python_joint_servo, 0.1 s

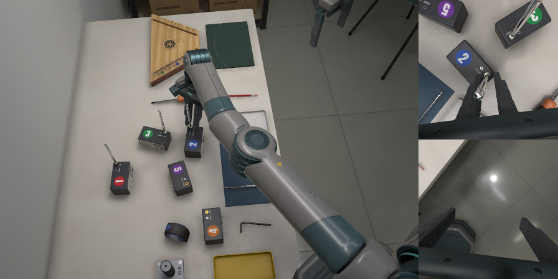R joints 98 39 -83 71 -88 103 -148, 721 -335 212, 0 0 -100, 0 -100 0, 128. L joints 91 3 -103 25 91 -93 -57, 817 191 72, -5 22 -97, 98 20 -1, 22. Torso joints 630. Camera 228 550 1126, 41 -30 -86, -64 -77 -4
right.servo_j([1.707, 0.675, -1.447, 1.232, -1.542, 1.801, -2.574])
right.gripper.move(0.128)
left.servo_j([1.591, 0.046, -1.795, 0.430, 1.591, -1.623, -0.997])
left.gripper.move(0.022)
torso.move(0.630)

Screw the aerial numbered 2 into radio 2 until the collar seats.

left.servo_j([1.592, 0.047, -1.798, 0.439, 1.585, -1.622, -0.970])
left.gripper.move(0.000)
